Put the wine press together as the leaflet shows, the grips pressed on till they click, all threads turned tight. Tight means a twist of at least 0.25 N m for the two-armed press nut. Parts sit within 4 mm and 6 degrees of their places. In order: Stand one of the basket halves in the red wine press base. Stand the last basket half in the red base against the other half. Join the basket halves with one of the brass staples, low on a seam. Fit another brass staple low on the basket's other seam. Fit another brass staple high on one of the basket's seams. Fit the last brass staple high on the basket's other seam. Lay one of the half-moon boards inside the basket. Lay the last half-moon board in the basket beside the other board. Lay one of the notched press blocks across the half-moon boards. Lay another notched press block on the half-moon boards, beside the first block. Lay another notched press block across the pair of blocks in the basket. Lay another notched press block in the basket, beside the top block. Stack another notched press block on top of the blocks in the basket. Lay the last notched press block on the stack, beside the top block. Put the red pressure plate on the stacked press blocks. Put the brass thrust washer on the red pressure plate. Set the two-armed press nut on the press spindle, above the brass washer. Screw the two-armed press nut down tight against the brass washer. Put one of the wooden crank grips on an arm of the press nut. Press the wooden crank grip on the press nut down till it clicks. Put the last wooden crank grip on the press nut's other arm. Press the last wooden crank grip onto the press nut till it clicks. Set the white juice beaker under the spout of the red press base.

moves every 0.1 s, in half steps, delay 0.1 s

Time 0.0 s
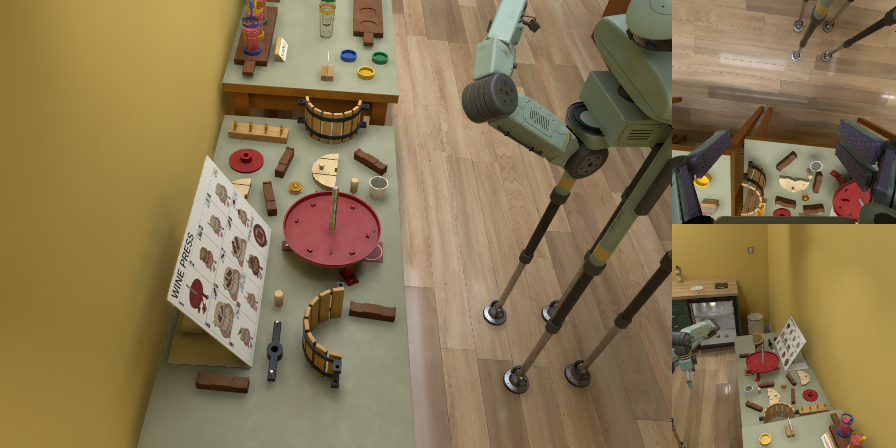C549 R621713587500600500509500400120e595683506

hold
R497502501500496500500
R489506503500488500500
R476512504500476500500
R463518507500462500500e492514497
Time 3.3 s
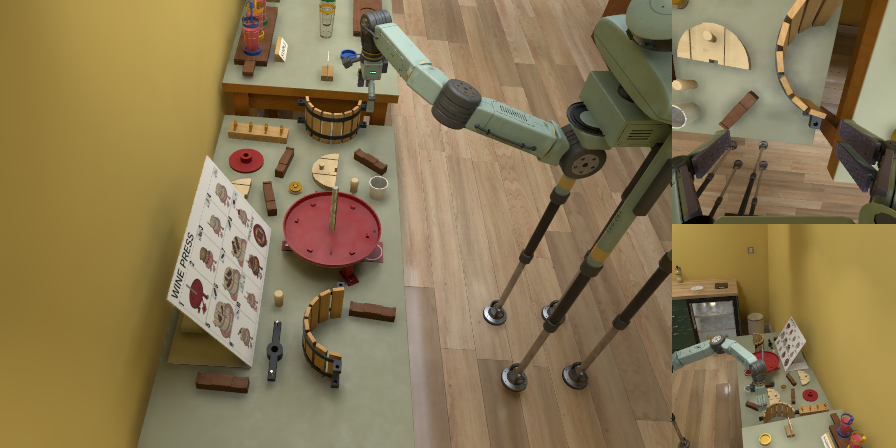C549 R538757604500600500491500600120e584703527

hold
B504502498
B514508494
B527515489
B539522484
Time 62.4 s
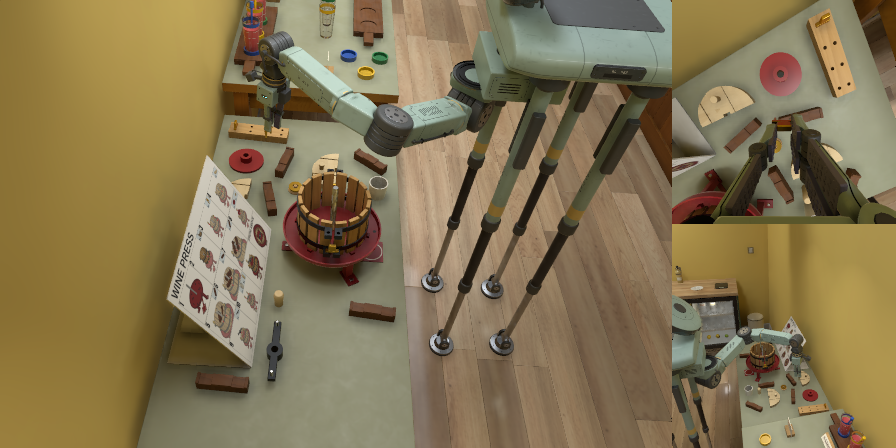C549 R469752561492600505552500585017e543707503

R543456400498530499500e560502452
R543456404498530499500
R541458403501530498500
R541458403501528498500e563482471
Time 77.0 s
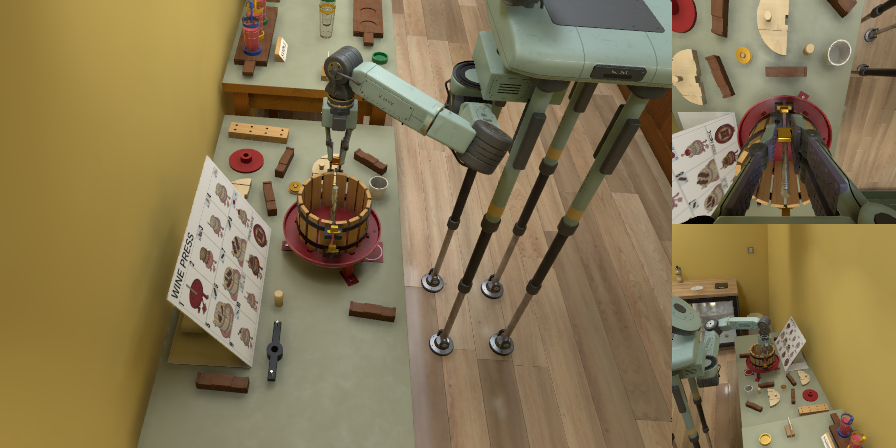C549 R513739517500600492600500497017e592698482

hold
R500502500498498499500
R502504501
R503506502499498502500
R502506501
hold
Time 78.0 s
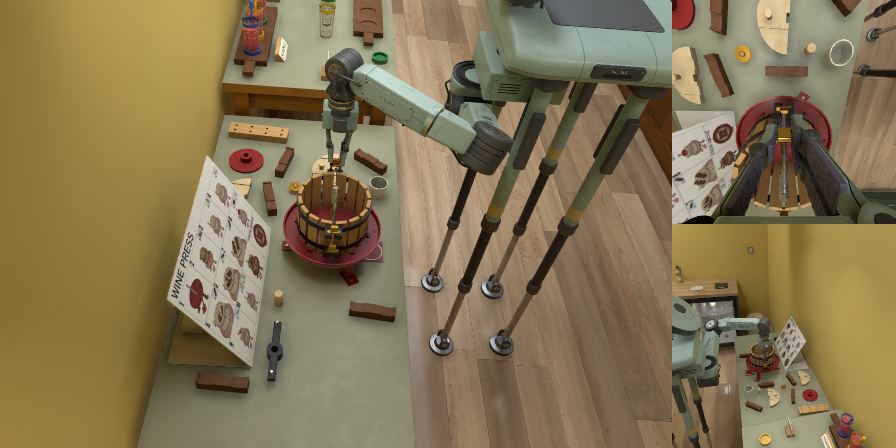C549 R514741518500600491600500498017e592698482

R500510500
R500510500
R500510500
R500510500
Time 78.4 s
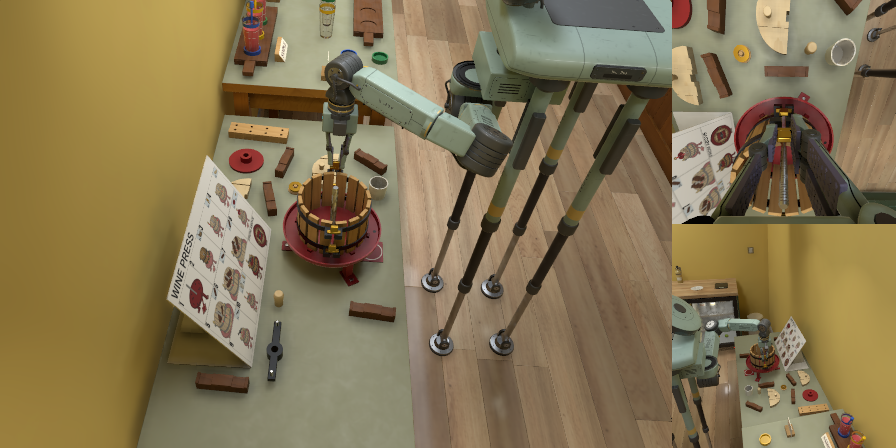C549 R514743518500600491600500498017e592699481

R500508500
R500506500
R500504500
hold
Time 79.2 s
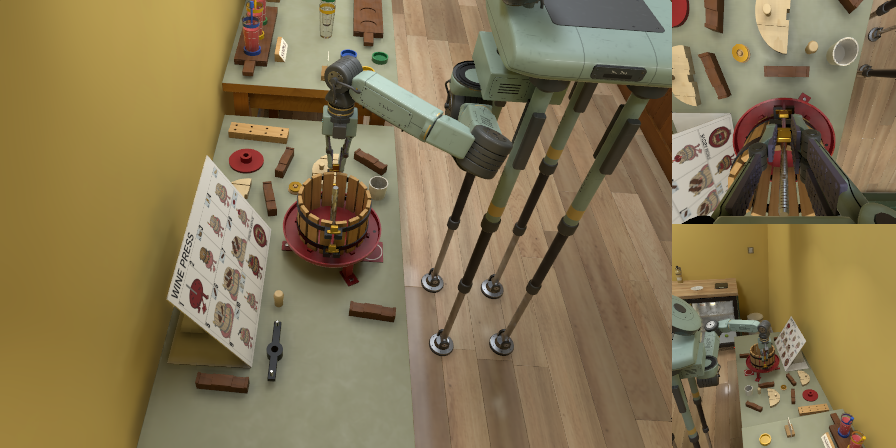C549 R514745518500600491600500498019e592700481

hold
R500498500
R501488503
R501472503
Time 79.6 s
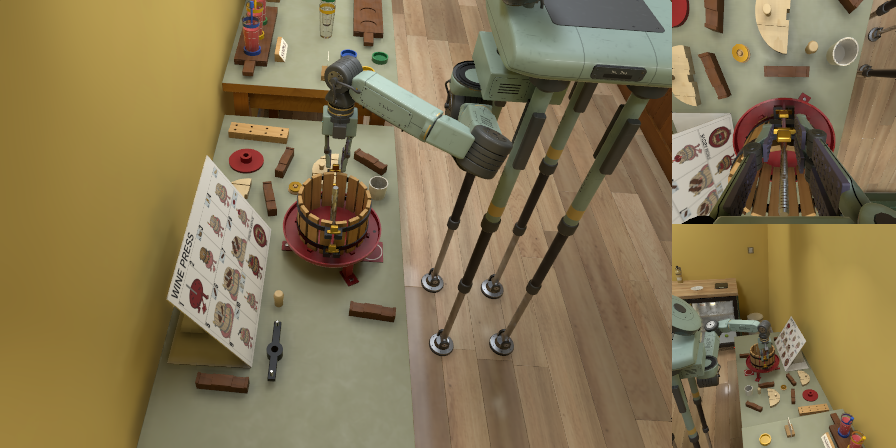C549 R514745518500600491600500498026e592700481

R500452504
R497446512500504500510
R494480536501522498500
R488530561502542497500
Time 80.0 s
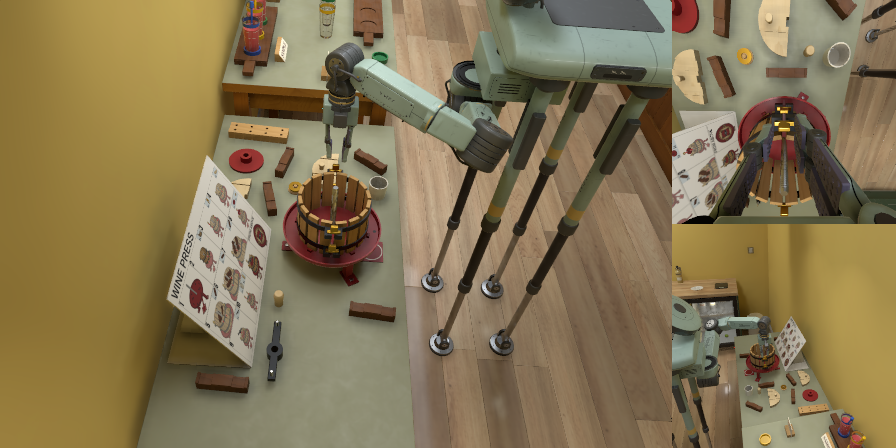C549 R514736519499600491600500497028e591696483

R485562578505554496500
R482572586505560496500
R482574586504560498500
R483576588506560499500
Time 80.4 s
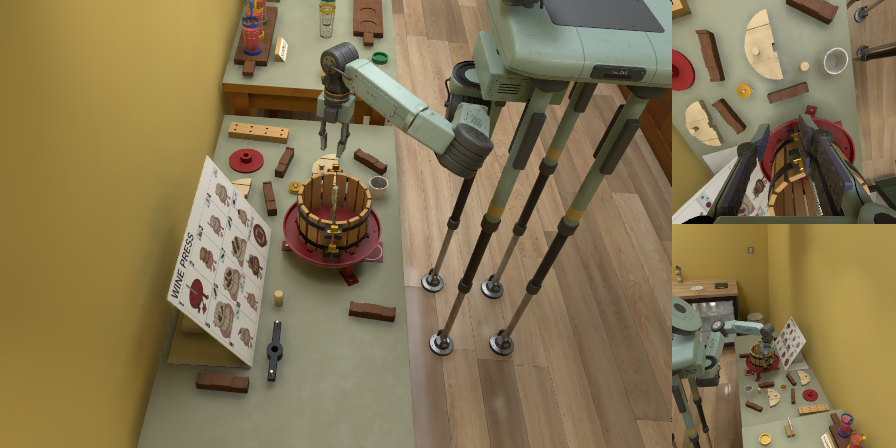C549 R511746534499600493592498462036e580702483

R484576587507560497500
R485574585507560497500
R485566578506554499500
R488556565503546499500
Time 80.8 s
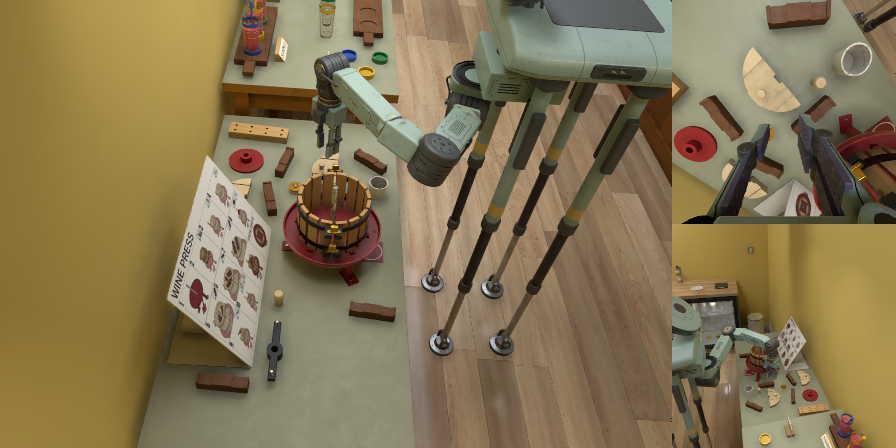C549 R507763553500600498566498425036e565713486

R490542546503534499500
R495524527503520499500
R497510512
hold
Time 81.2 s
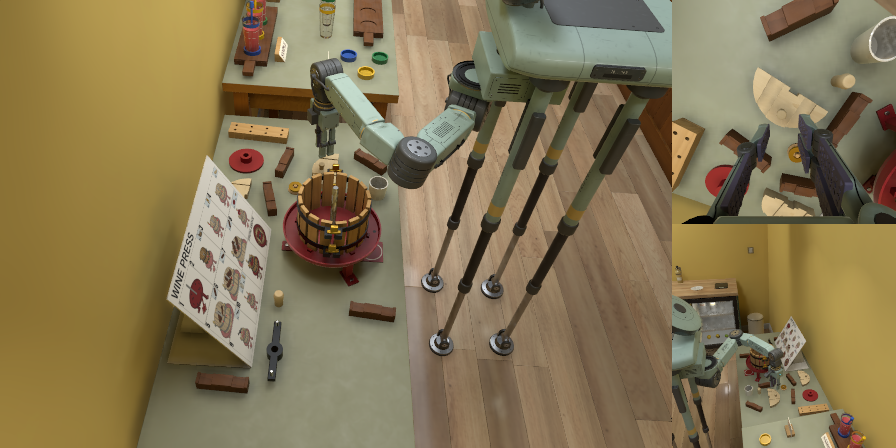C549 R505772564500600499544499410036e556718490

hold
hold
hold
R500512500
R502526501500502500500
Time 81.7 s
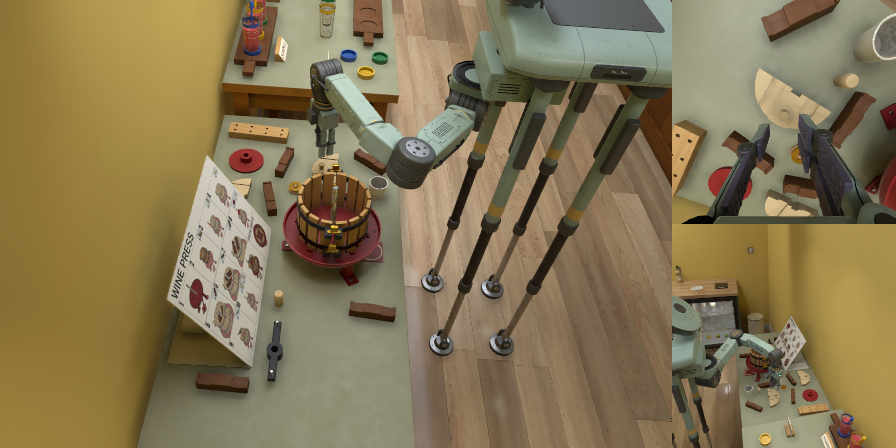C549 R505772564500600500544500410036e556719490

R502542501
R501552498
R500550500502500501500
R500542500
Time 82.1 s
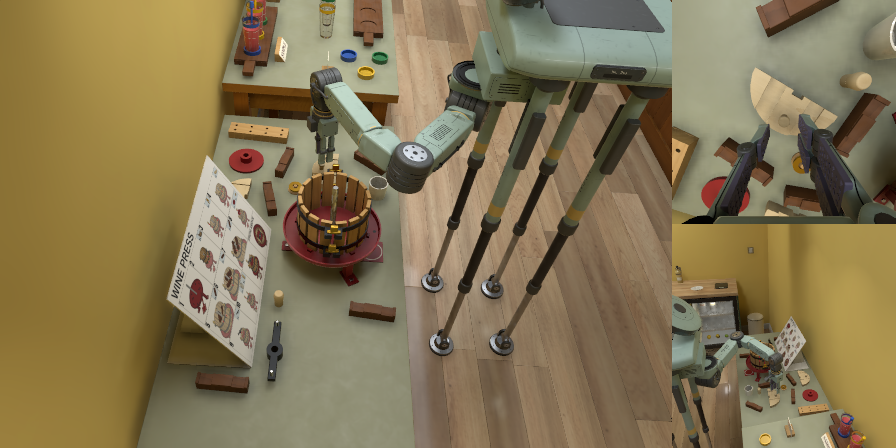C549 R505781564500600500543500410036e555723489

R500532500
R500522500
R500510500
hold
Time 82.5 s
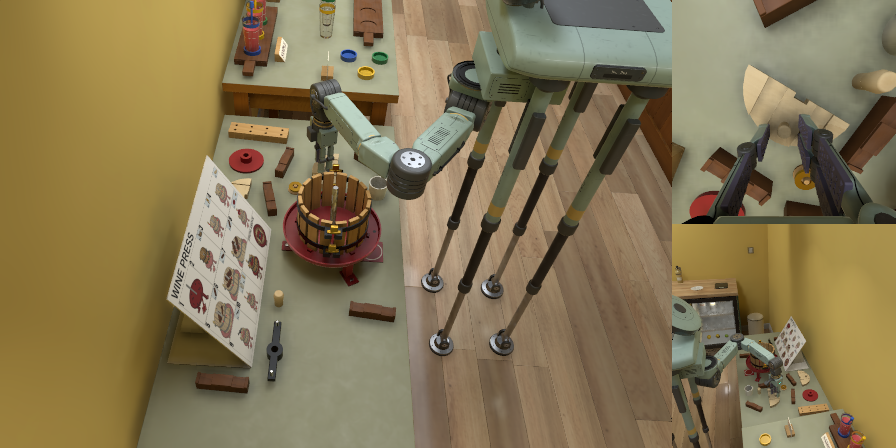C549 R505788564500600500543500410036e556727489

hold
R500500500500500500464
hold
hold
hold
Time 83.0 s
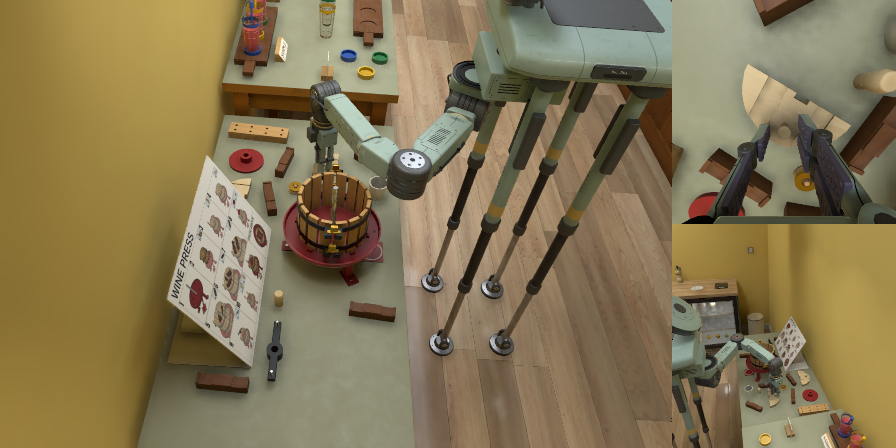C549 R505788564500600500543500410033e556727489

hold
hold
hold
hold
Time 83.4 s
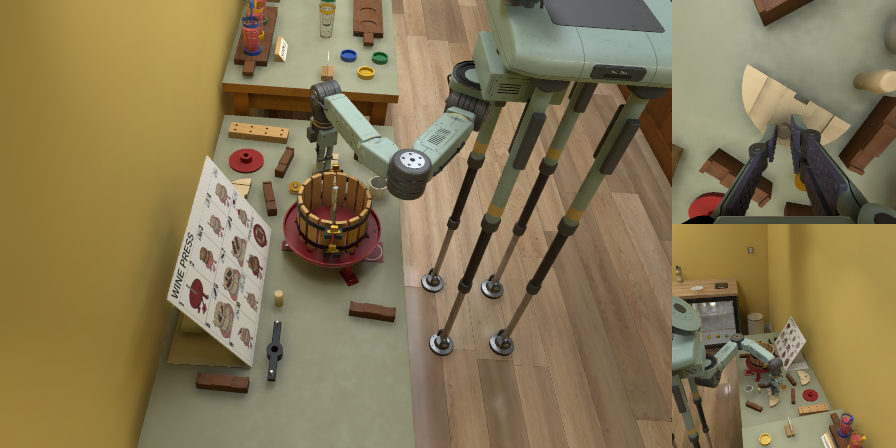C549 R505788564500600500543500410017e556727489

hold
hold
hold
hold
R500488500
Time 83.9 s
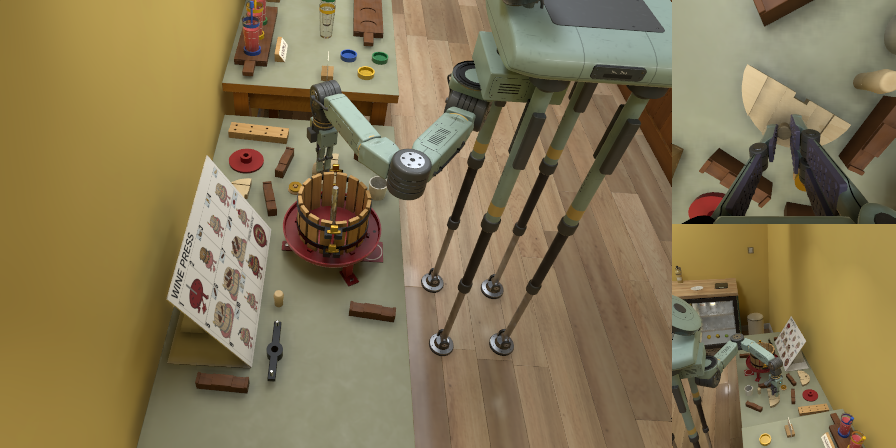C549 R505788564500600500543500410016e556727489

R501472498
R501450494500492500500
R506436487500482500500
R508430472500464500500
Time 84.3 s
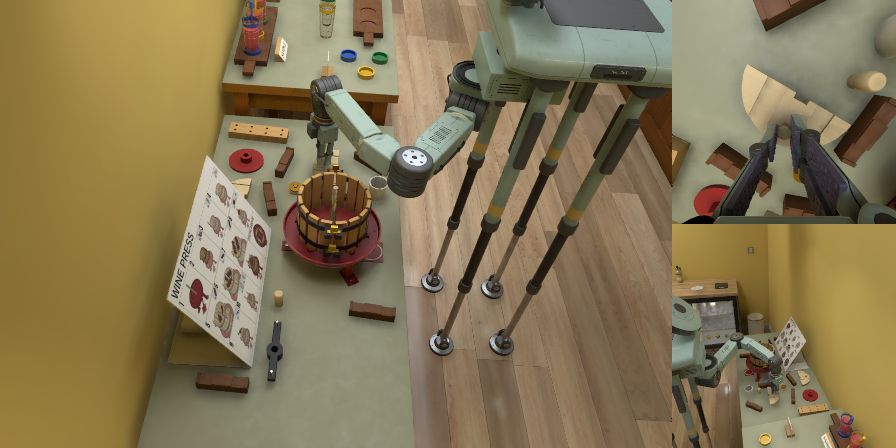C549 R505783564500600500545501411016e556724489

R514432459501446498500
R514432450501434498500
R517434447498430499500
R518434445498428499500
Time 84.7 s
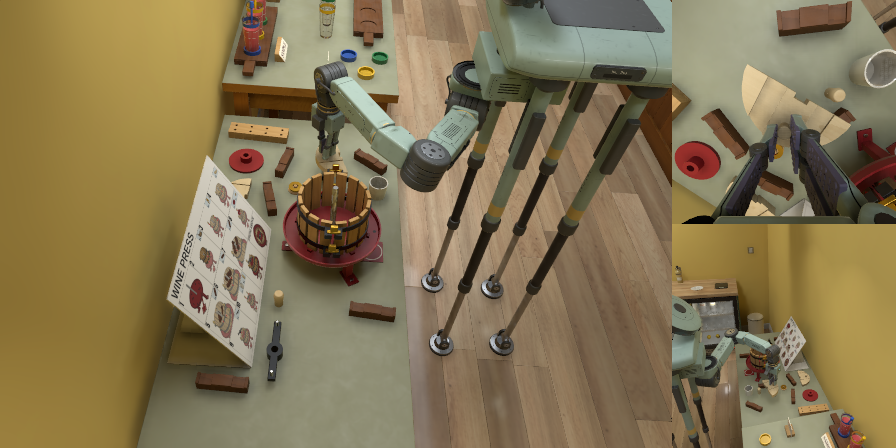C549 R508768556500600501574501432016e565715485

R517434447500430500500
R517434447501430498500
R517434447499430497500
R515434446498428499500
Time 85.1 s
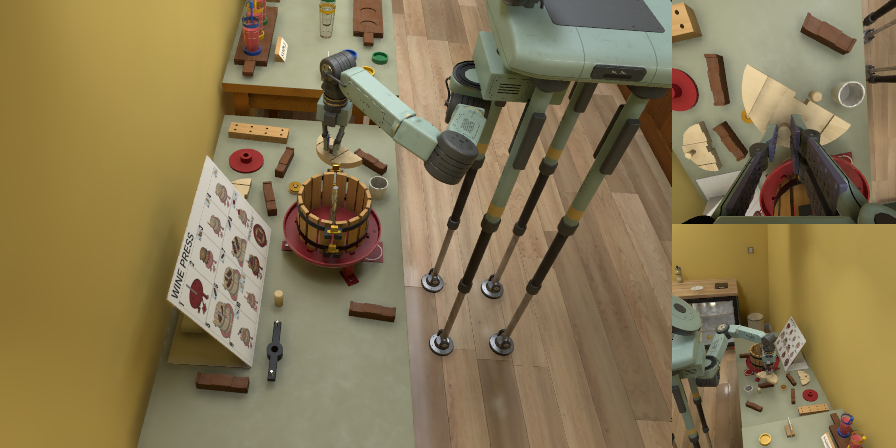C549 R512754544500600501598501479016e577706483

R517434447500430500500
R517434447500430500500
R515436448500430500500e538478503
R517434447498428499500e532486501
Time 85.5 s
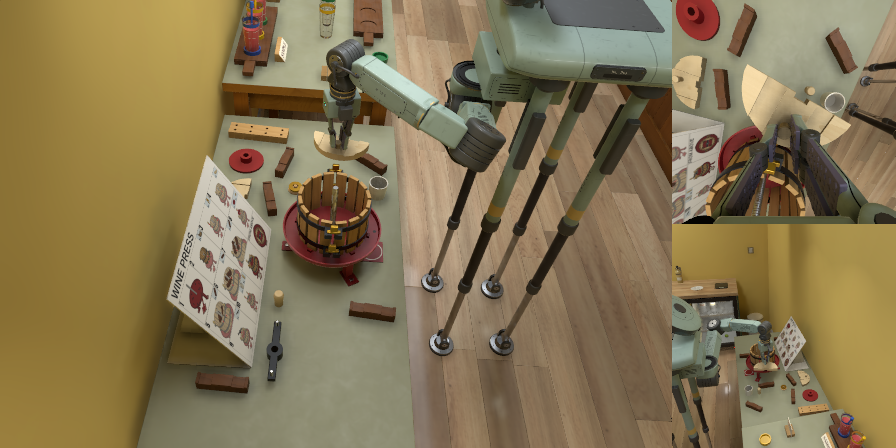C549 R515739533500600501595500531016e589696483

R516434444501428498500e524496499
R517436447500430500500e520498498
R517440447498430499500e519494500
R517452442498430499500e521494501
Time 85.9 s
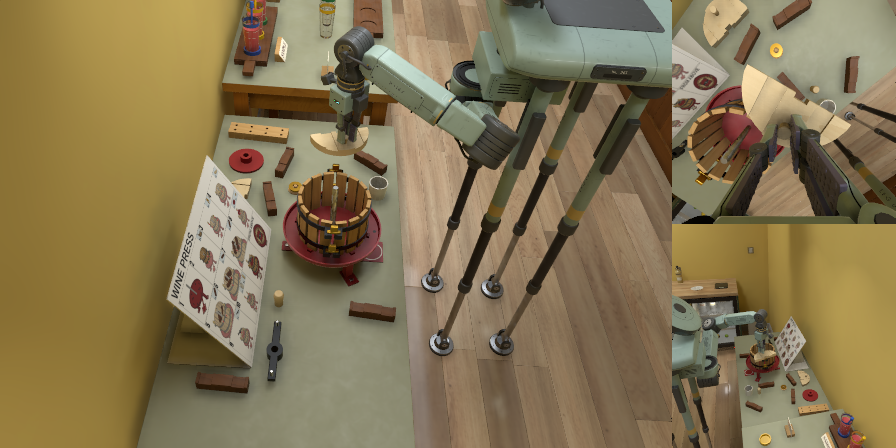C549 R519725521499600501565500576016e595694483

R518466441501430498500e523502498
R520484437500428500500e532502498
R520502437498430499500
R521520433498430499500
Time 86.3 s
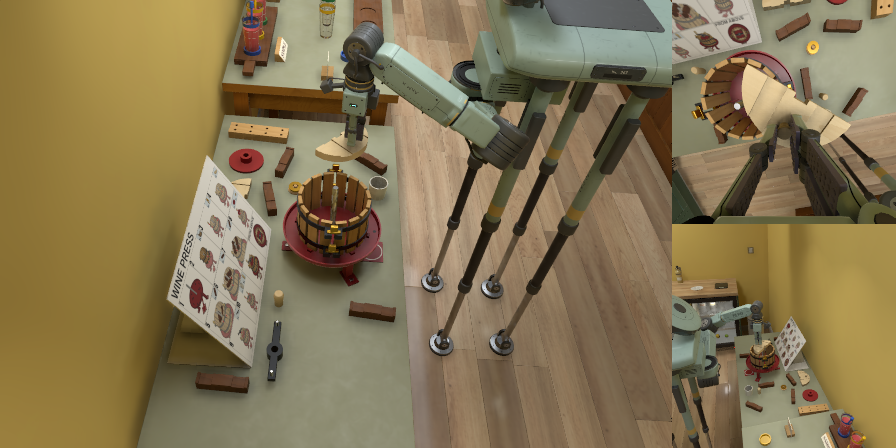C549 R523717508500600501517499598016e601694483

R521532428500430500500
R521538433500436500500
R518540441500444500500
R506546464498464499500
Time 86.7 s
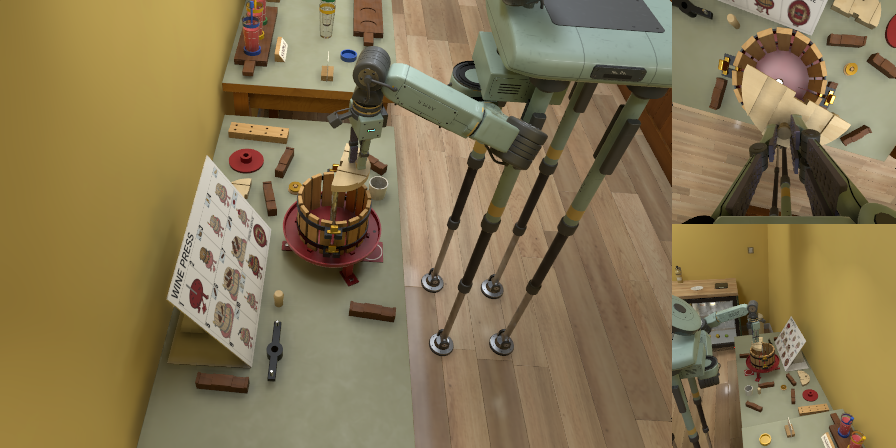C549 R527723493500600501467499594016e611694483

R493546489e510502499
R488540500e504498500
R493526500499500502500
R497514501
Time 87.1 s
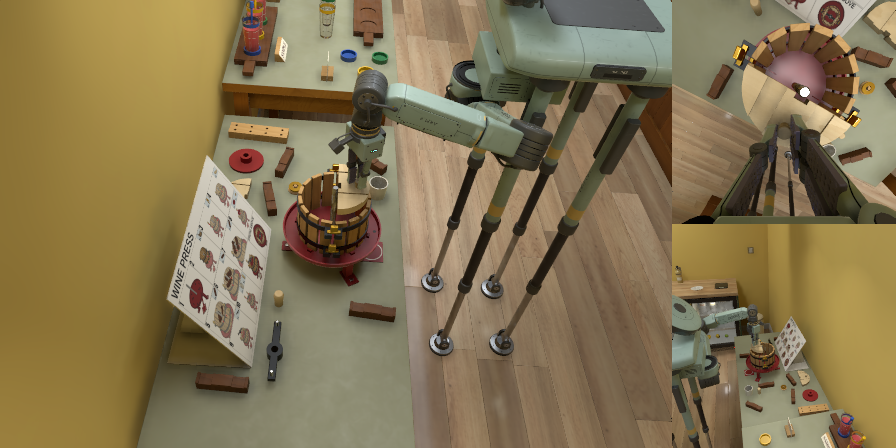C549 R527733489501600500452500588016e614695483

hold
hold
hold
hold
R500478500
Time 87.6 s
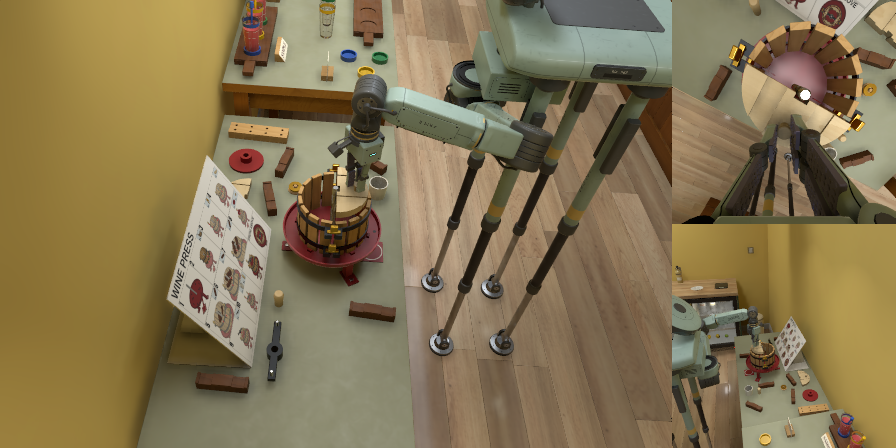C549 R526735489500600500452500588016e614696482

R498458496e488496500
R490448475e477496500
R482450446e464502497
R474454420e455504496
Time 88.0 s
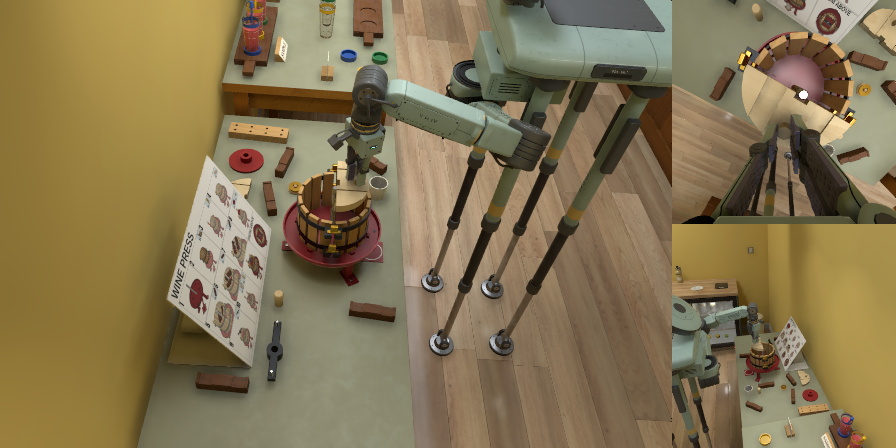C549 R525728486500600500452500588016e611695483

R469464406e448494501
R466468399e441494504
R464470398e431500505
R462478399
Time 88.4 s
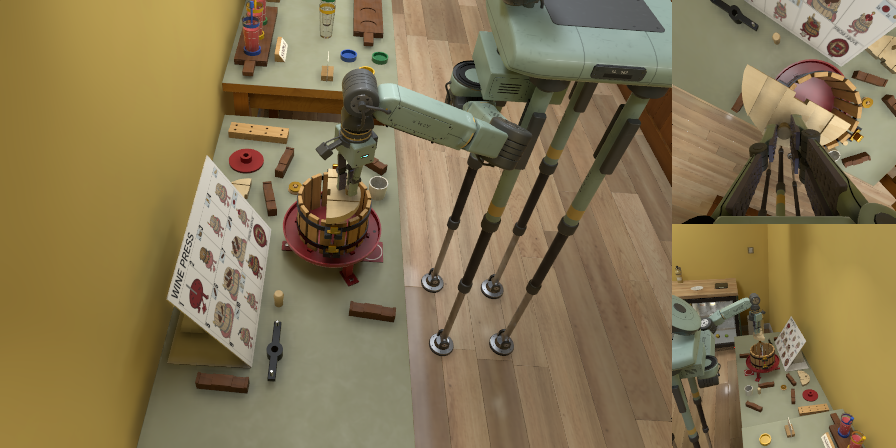C549 R519719467500600501452499588016e600695483

R458488401
R448508409
R441530416496500502500
R448556435
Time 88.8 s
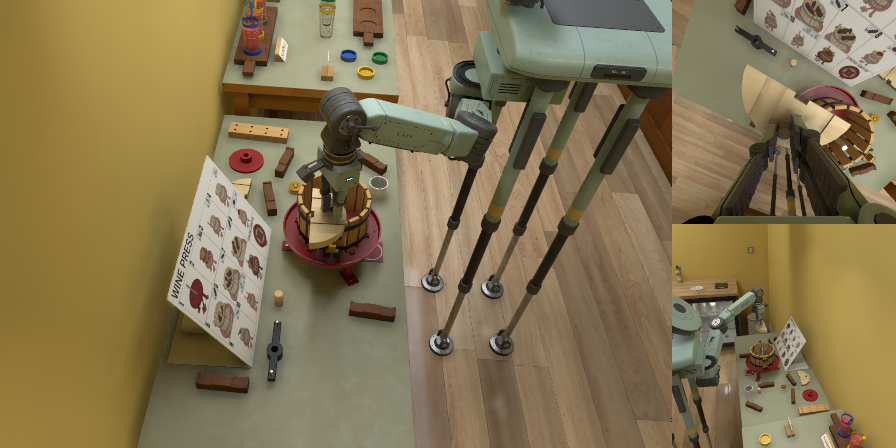C549 R510716446500600502452498588016e580694486

R462572448
R484590469496502502500
R504600486
R519610495498500503500
